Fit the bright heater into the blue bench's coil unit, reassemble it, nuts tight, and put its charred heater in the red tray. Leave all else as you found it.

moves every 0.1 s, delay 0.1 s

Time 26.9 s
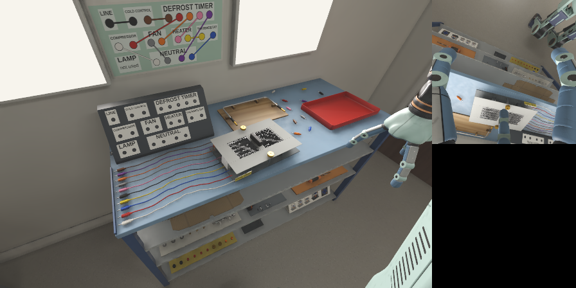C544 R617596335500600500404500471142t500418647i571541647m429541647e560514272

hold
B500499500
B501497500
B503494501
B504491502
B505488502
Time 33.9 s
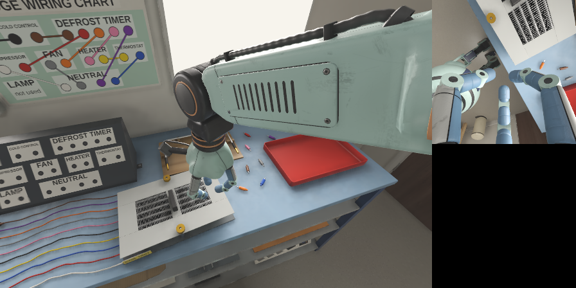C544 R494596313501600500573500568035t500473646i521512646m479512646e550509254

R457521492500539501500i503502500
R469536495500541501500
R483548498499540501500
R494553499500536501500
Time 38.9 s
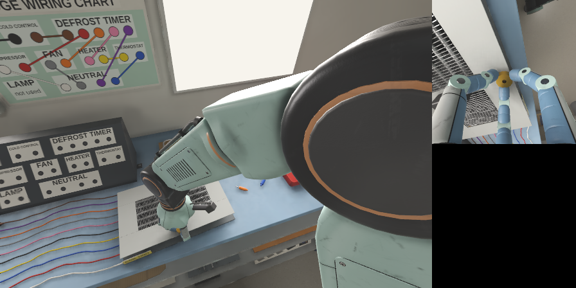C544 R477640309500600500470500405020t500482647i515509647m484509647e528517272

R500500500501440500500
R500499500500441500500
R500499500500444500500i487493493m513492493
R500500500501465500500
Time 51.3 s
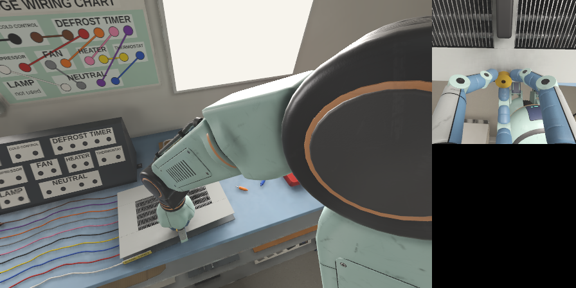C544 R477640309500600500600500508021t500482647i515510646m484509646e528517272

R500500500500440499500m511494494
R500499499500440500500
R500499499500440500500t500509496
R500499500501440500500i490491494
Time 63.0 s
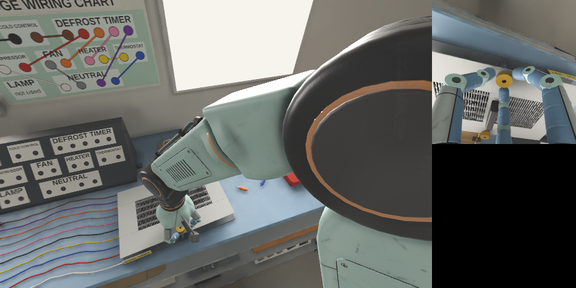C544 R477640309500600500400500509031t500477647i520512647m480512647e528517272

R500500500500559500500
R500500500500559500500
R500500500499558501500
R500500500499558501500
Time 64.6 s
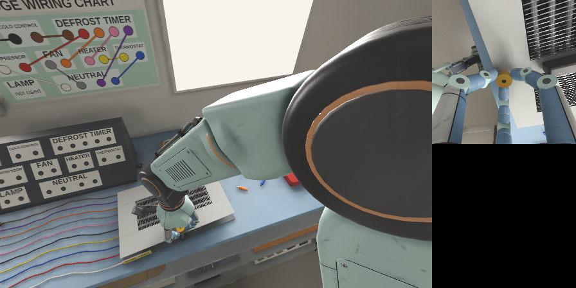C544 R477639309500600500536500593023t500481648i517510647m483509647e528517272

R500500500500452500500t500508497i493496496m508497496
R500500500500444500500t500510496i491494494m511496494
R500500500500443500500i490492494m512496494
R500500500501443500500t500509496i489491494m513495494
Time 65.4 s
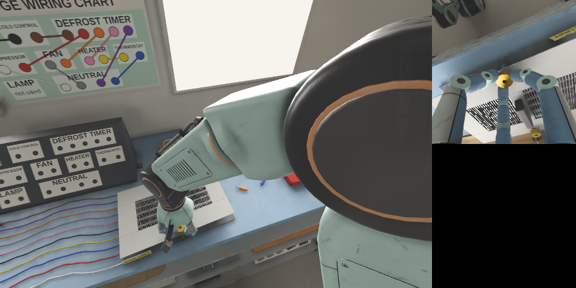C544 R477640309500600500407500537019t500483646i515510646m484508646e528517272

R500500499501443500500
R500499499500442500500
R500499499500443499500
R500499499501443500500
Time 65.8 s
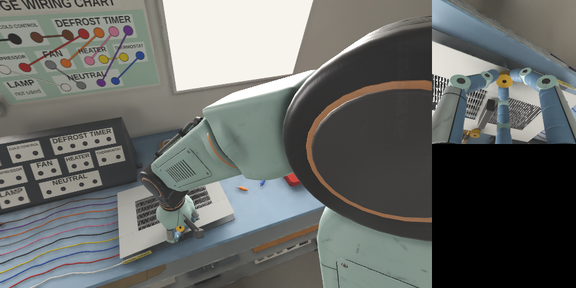C544 R477640309500600500411500454019t500483646i516510646m485508646e528517272

R500499499501444500500
R501500500500442500500i488492494m513497494
R501500500500443499500
R501500499501444499500
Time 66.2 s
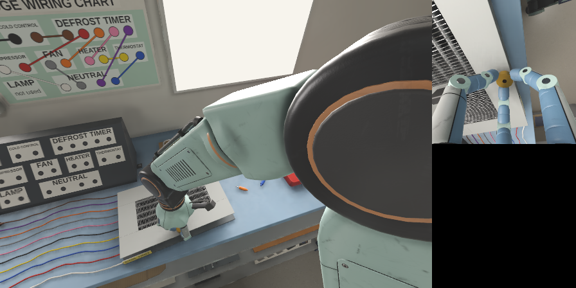C544 R477639309500600500475500403019t500483646i516509646m486509646e528517272

R501500499501442500500
R501500500500443500500
R501500500500447499500
R501499500500466499500
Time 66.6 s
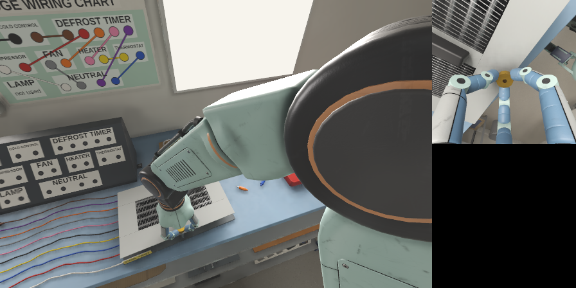C544 R477639309500600500556500417020t500483646i517509647m486509646e528517272

R501498500i487492493
hold
hold
hold
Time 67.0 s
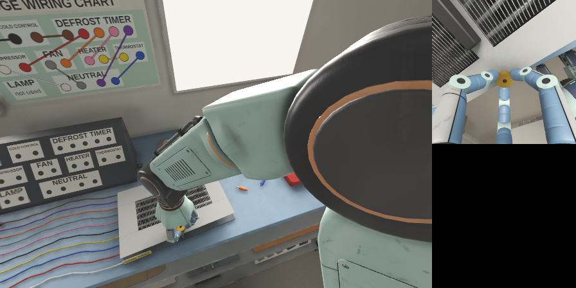C544 R477639309500600500572500430020t500483646i517509647m486509646e528516272

R501498500
R501495500
R501492500
R502489501500503500500
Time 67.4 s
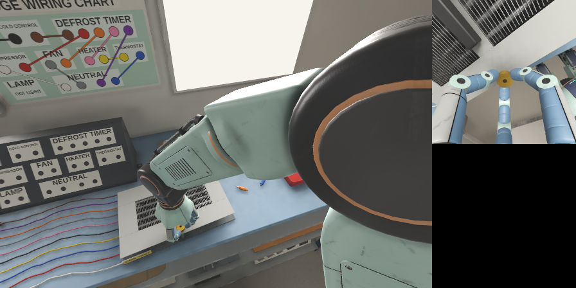C544 R477637309500600500571500430020t500483646i517509647m486509646e529516271

R509489506500517500500i486492493m511495495
R519490512500533500500
R530494517500546500500
R537497521500552500500
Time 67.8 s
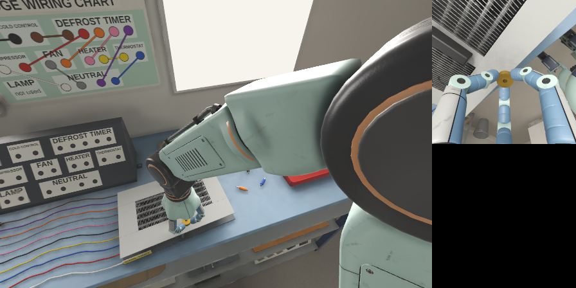C544 R485633313500600500535500406020t500483646i517509647m486509646e534514269

R540500524500554500500
R540500524500554500500
R540500524500555500500
R540500524500554499500
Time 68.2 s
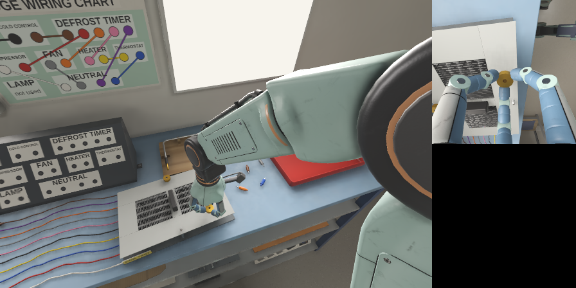C544 R502633323499600500456500410020t500483646i517509647m486509646e539513269

R540500524500554499500
R541500524500554500500i485493492
R541500524500554500500
R540500525500554499500
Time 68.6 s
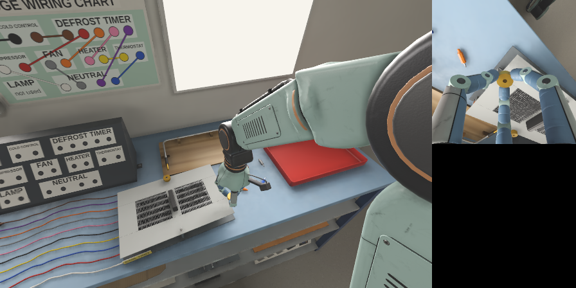C544 R520633333499600500405499470019t500483646i516510646m486509646e542513271

R539500524500554499500
R539501523500554499500
R537504521500554500500
R532509519500554500500
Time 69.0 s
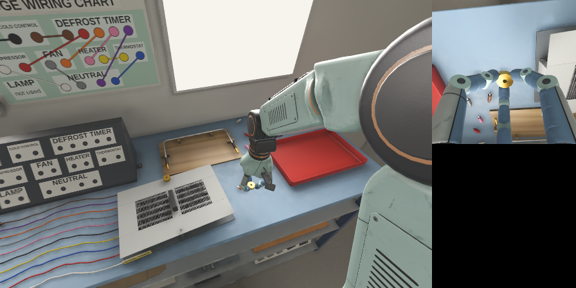C544 R537634343499600500413500549019t500483646i516510646m485509646e544515276

R524518515500554499500
R516527510500553499500
R508534505500551500500
R502536501500544500500
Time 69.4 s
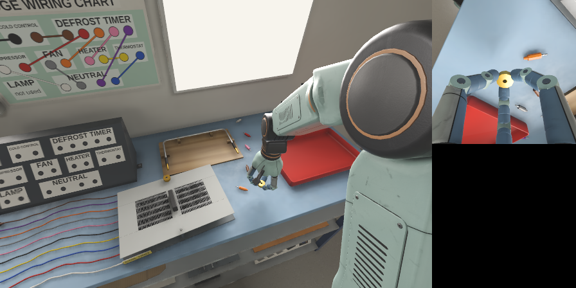C544 R545644347500600500472500596019t500483646i516510646m485509646e545520286

R500530500501529500500
R500520500501513500500
R500510499
hold
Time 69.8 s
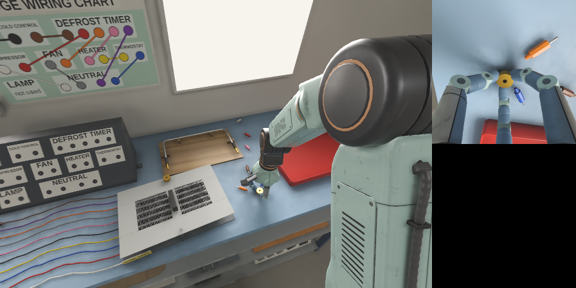C544 R545654347500600500499500600019t500483646i516510646m485509646e545524292

Rt501508497i486491492m512497495
hold
Rt500506498i489493495m509498496
Rt500502499i496498498m503499499
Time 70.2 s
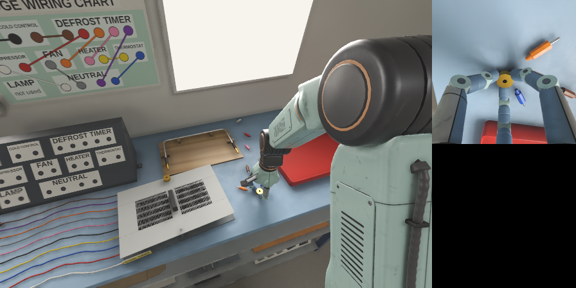C544 R545654347500600500499500600020t500483647i516510646m485509646e545523292

R500499500t500499500i501501500m499500500
Rt500497500i502502500m497501500
R500496500500501500500t500495500i504502500m496502500
R500484500500504500500t500489500i509505500m490506500
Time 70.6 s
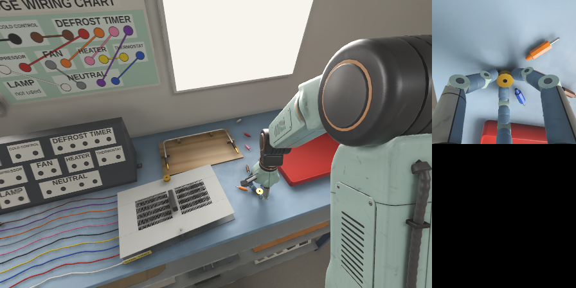C544 R545653347500600500500500600026t500480647i519512647m483510646e545523291

R499471500500509500500i507503500m492505500
R494461500500521500500t500494500
R487458501499532500500
R471469502499537500500
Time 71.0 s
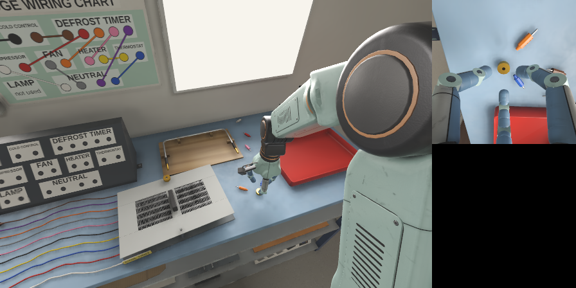C544 R542638347500600500529500596043t500471647i525515647m475515646e545518282

R457483503500538500500
R449494504500535501500
R447499504500534501500
R448500503500533501500
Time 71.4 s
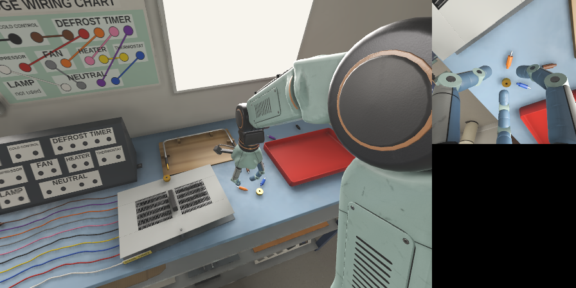C544 R522633349501600500573499568043t500471647i526515647m475515646e540518282

R447500503500534501500
R447500504500534501500
R448501504500533501500
R447500503500533501500
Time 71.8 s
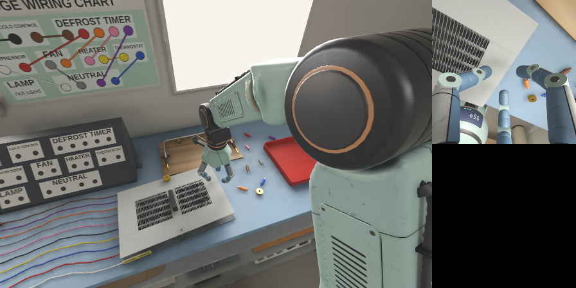C544 R499633351501600500597499525043t500471647i526515647m475515646e531522287

R447500503500534501500
R447500503500534501500
R448500503500533501500
R450500503500532501500
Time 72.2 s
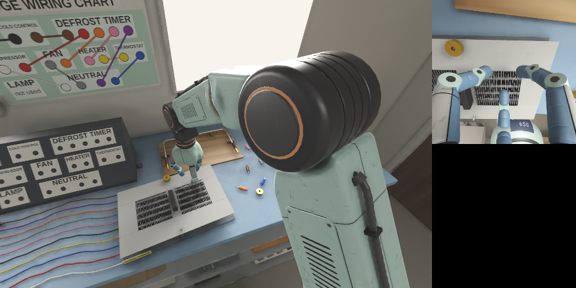C544 R476633353501600500597499475043t500471647i526515647m475515646e521529291

R455501503500529501500
R463502503500525501500
R474503502500519501500
R487502501500510501500
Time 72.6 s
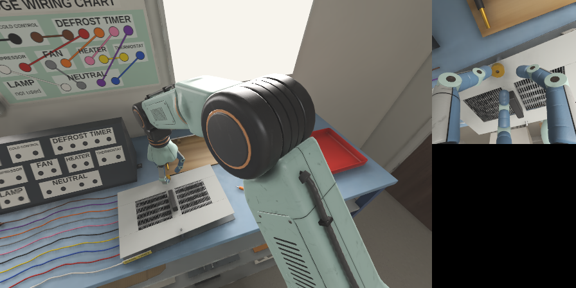C544 R460634354500600500581500442043t500471647i526515647m475515646e512536295

hold
hold
hold
hold
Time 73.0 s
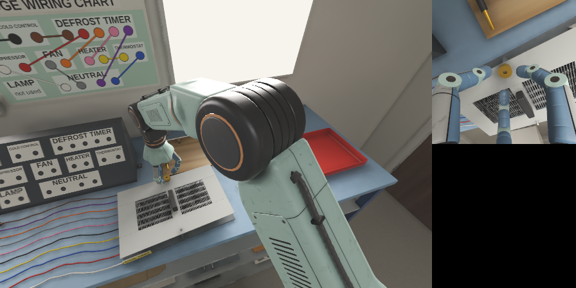C544 R459634355500600500580500440043t500471647i526515647m475515646e512536295

R501506501t500505500i496498500m504498500
R502512501
R501513501t500505500i496498500m504498500
R500511501t500505500i495497500m504498500
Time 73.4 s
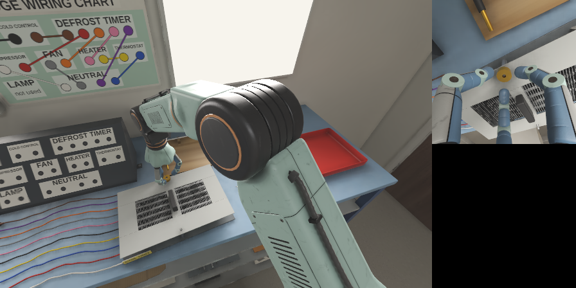C544 R459638355500600500580500440035t500475647i522513647m478513646e511538296

R500508500t500505500m504497500
Rt500505500i495497500m504497500
R500501500t500505500i495497500m504497500
R500500500500501500500t500505500i495497500m504498500
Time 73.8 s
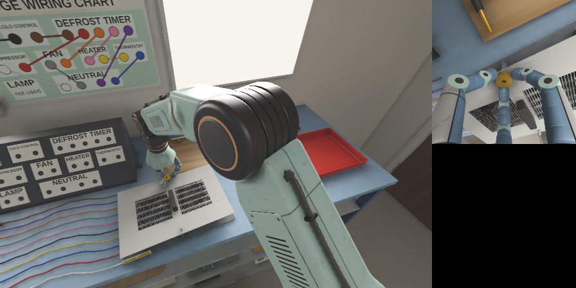C544 R459640355500600500580500440023t500481647i517510647m482510647e511538297

Rt500501500i498499500m501500500
Rt500504498i495497497m505497498
Rt500507496i490494494m509494495
Rt500509496i489494494m511493494
R500500500500498500500t500507497i491496496m508495496
R500500500500491500500
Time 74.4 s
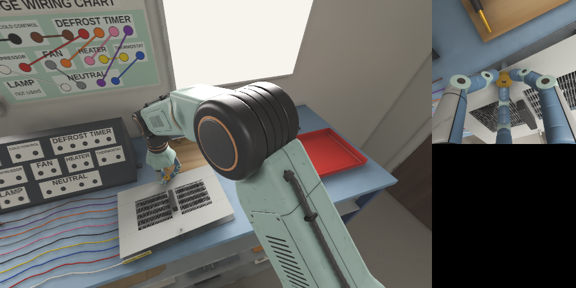C544 R459640355500600500580500439020t500483646i516509646m484509646e511538296

R500500500500482500500m508495496
R500500500500465500500i492495496m509495496
R500500500501449500500
R500499500501442500500t500508496i491494495m511496495
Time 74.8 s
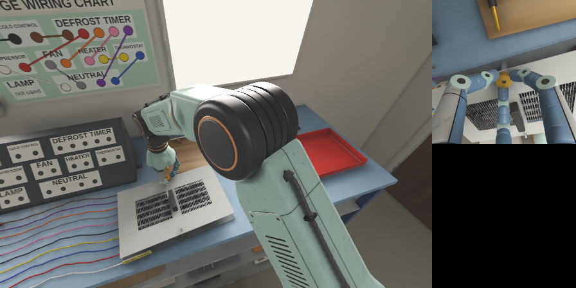C544 R459640355500600500597500475020t500483646i515509646m483509646e511538297

R501499500500441499500t500509496i490493495m512495494
R501500500500439499500m513495494
R501500500500440500500t500510495
R501499500500441500500
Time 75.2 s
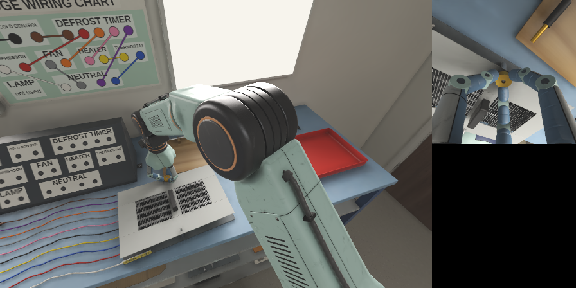C544 R459640355500600500581500559020t500483646i515508646m483509646e511539297

R501499500501441500500i489494494
R501499501501441500500
R501499501500440500500
R501499501500440500500
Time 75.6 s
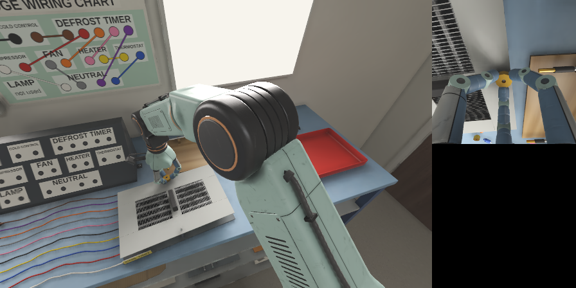C544 R459640355500600500506500600020t500483646i515508646m484509646e511538297

R501499501500440500500
R501499501501441500500
R501499502501441500500
R501499502501440500500
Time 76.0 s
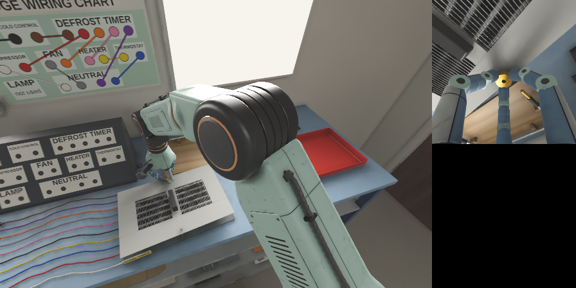C544 R459640355500600500427500568020t500483646i516508646m484509646e511538296

R500499502501439500500
R500499502501439500500i488495494m511493495
R500499502501440500500
R500499502501441500500
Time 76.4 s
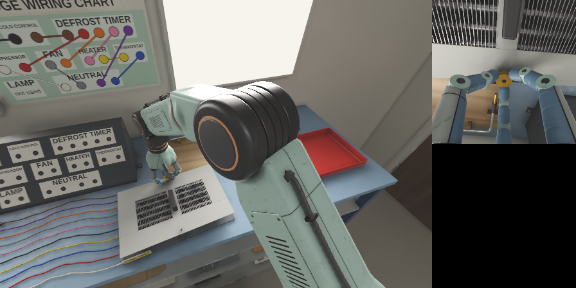C544 R459640355500600500401500484020t500483646i516508646m484509646e511538296

R500499501501441500500
R499499501501441499500
R499499501501441499500
R499499501500440500500
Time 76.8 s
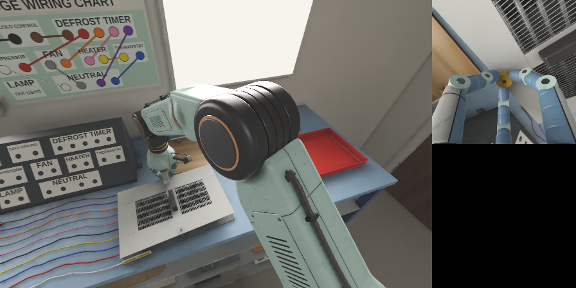C544 R459640355500600500449500414020t500483646i515509646m484509646e511538296

R499499501500441500500
R499499501501440500500
R500499500501444500500
R500499500500464500500t500508496i489493494m513493493
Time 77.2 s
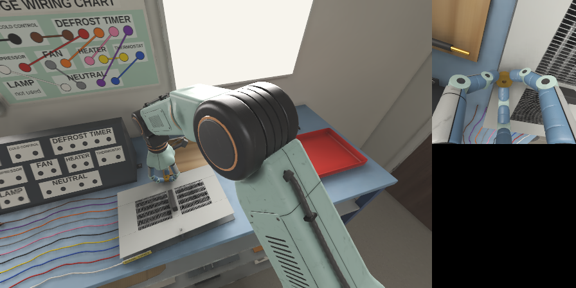C544 R459640355500600500534500406020t500483646i515509646m483509647e511538296

hold
R500499500500498500500
hold
Rt500507497i492495496m510495495
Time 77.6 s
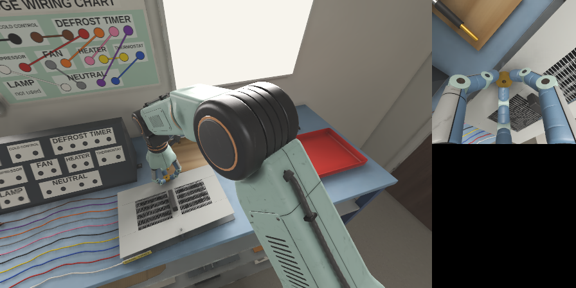C544 R459640355500600500553500415020t500483646i515509646m483509646e511538297

R500499500500503500500t500502499i497498499m503498499
R500499500500509500500t500499500i501501500m499500500
R500500500500527500500t500497500i503502500m497501500
R500500500500545500500t500496500i503502500m497501500
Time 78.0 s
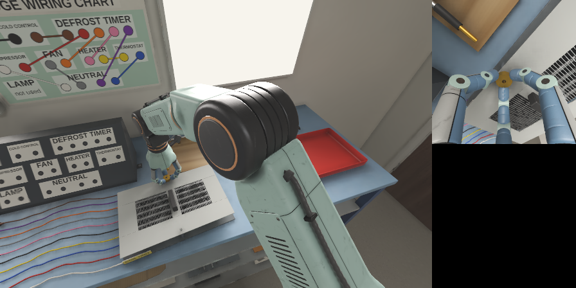C544 R459640355500600500536500407024t500481646i517510647m482510647e511538297

R500500500500555500500
R500500500500557500500
R500501499500556500500t500499500i501501500m500501500
R500501499499557500500t500499500
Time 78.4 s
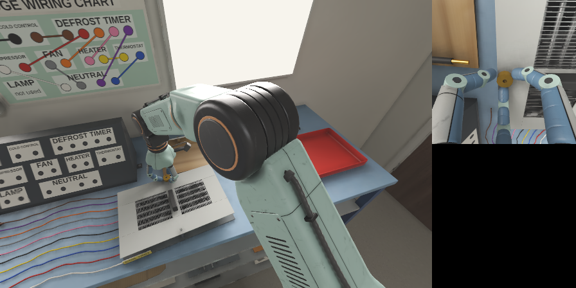C544 R459640355500600500466500406029t500478646i519511647m480511647e511538296

R500500500499557501500
R500500500500556500500t500499500i501500500
R500500500500556500500
R500500500499556500500
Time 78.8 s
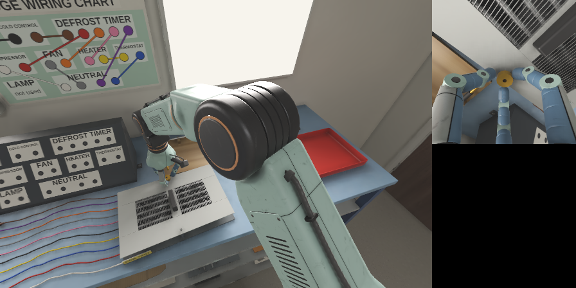C544 R459640355500600500407500463030t500477646i520512647m480511647e511538296

R500500500499556500500
R500500500500556500500
R500500500500556500500
R500500500500556500500
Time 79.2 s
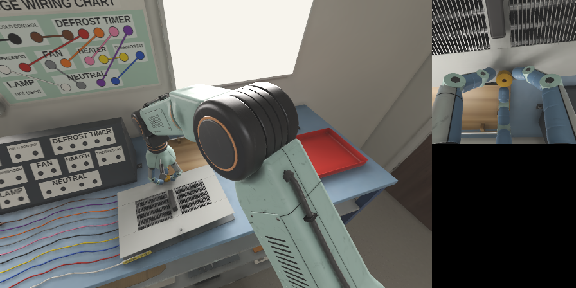C544 R459640355500600500410500544030t500477646i520511647m480511647e511538296

R500500500500557500500
R500500500500557501500
R500500500500556501500
R501500500499557500500
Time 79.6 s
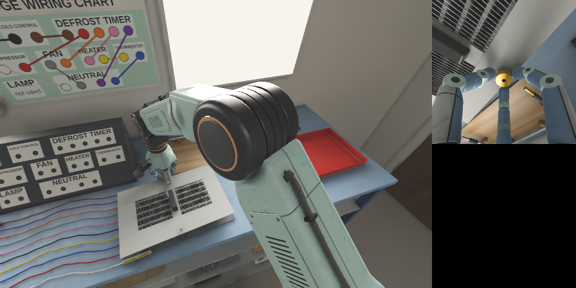C544 R459640355500600500473500596030t500477646i520511647m480511647e511538296

R500501500499556500500
R500501500500556500500
R500500500500556500500
R500499500500556501500
